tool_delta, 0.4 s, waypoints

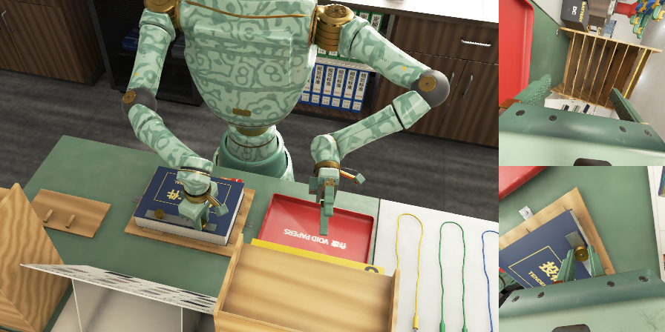R -129 1069 743, -1 100 0, -49 0 -87, 23. L 186 976 680, -10 21 -97, -4 -98 -21, 110. Base. Camera 1147, 0 75 66, 100 0 0

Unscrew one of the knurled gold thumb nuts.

R499500501501500500515 L500500501 B500500500
